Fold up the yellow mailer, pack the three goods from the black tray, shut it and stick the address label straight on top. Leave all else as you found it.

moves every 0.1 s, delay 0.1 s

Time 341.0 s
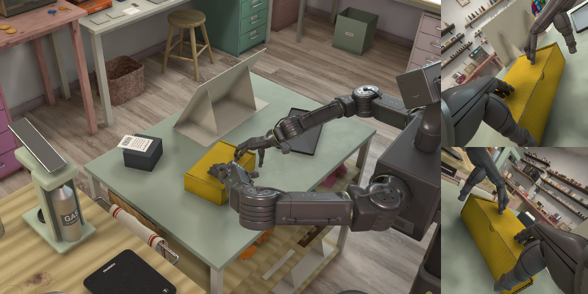C539 R530785593471596495404472506079t513493604i518586605m504585605r490586602l477585587e635737621 L508785564496598521539521410081t513510603i518411604m503410605r490410602l476413586e529715466

B505500518
B505499518
B505499518
Lm500504501 B504500518
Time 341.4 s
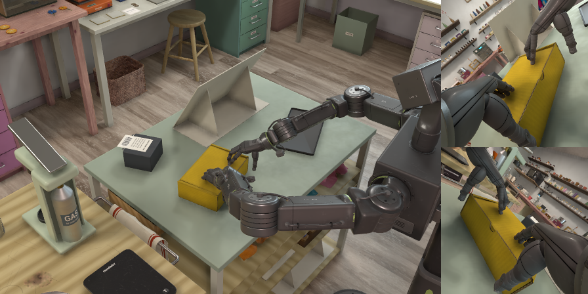C539 R524785587472596494404472501080t513493604i518586605m503586605r490586602l477585587e627737621 L503785557495598521543521412081t513510603i518411604m503410605r489410602l476413586e530715461

B504500517
B504500516
B504499516
Lm501503501 B504499515
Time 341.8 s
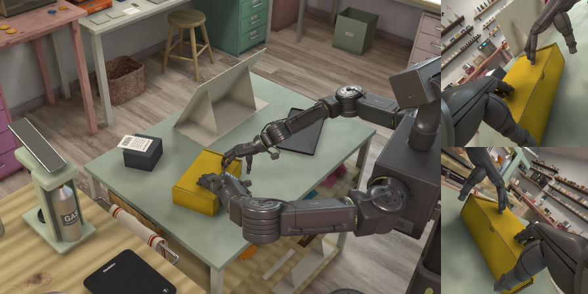C539 R519785582472596492404472496080t513493604i518586605m503586605r490586602l477585587e620737621 L499784551494598521548521415081t513510603i518411604m503411605r490410602l476413586e531715456

B504499513
B503500511
Rm500498500 B502500510
B502500509
